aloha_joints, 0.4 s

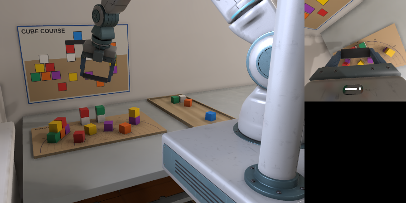R joints -27 36 -6 93 4 29 43, 649 239 193, 36 12 -93, -34 -91 -25, 89. Torso joints 537. Base. Camera -318 469 382, 87 -41 -29, -43 -90 -1
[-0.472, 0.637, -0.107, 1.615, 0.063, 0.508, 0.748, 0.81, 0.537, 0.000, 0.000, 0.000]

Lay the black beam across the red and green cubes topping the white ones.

[-0.695, 0.721, -0.292, 1.678, -0.124, 0.276, 0.810, 0.72, 0.536, 0.000, 0.000, 0.000]
